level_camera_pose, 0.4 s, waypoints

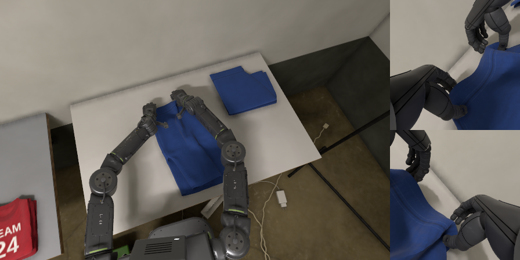R -91 1051 620, -18 96 23, -59 -29 76, 29, tips 13 18 104, 18 60 105, 4 60 105, -10 60 102, -23 62 91. L -199 1052 554, -3 96 29, 9 30 -95, 30, tips 12 -18 105, 17 -60 105, 3 -60 105, -10 -60 102, -23 -62 92. Base. Camera 1080, 1 92 40, 100 -1 0
R477763405482596523441471576029t500500500i500500500m500500500r500500500l500500500 L450763388497596529509530405030t500500500i500500500m500500500r500500500l500500500 B500500500

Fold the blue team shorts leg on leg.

R476762410475591532444459572028t500501500 L449762393496592540509540409029t500499500i500501500r500499500
